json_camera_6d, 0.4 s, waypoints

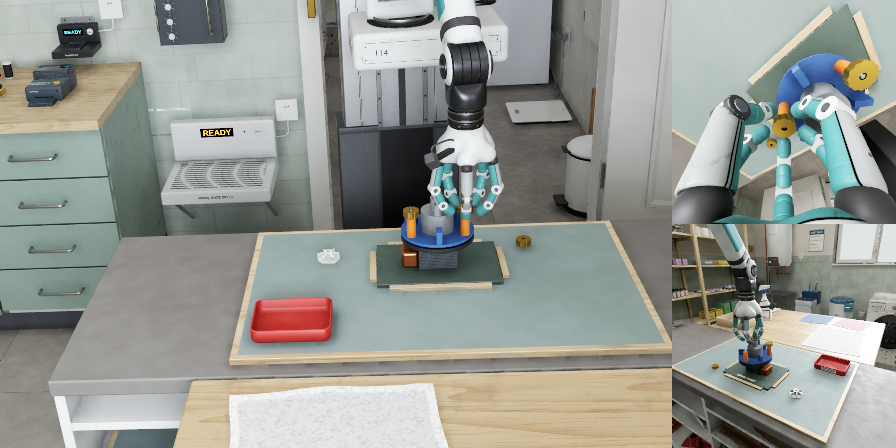R 223 -32 1619, 6 89 45, 8 -45 89, 36, tips 0 -26 147, 25 -8 147, 15 21 147, -15 21 146, -25 -8 147. Base. Camera 849, -6 -89 -44
{"arm": {"position": [0.223, -0.032, 1.619], "rotation": [-0.995, 0.014, 0.098, 0.081, -0.450, 0.889], "gripper": 0.036, "thumb": [0.000, -0.026, 0.147], "index": [0.025, -0.008, 0.147], "middle": [0.015, 0.021, 0.147], "ring": [-0.015, 0.021, 0.146], "little": [-0.025, -0.008, 0.147]}, "base": [0.000, 0.000, 0.000]}

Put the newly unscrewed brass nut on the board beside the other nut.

{"arm": {"position": [0.223, -0.032, 1.619], "rotation": [-0.995, 0.015, 0.098, 0.081, -0.451, 0.889], "gripper": 0.022, "thumb": [0.000, -0.019, 0.147], "index": [0.018, -0.006, 0.147], "middle": [0.010, 0.014, 0.146], "ring": [-0.012, 0.016, 0.147], "little": [-0.017, -0.005, 0.147]}, "base": [0.000, 0.000, 0.000]}
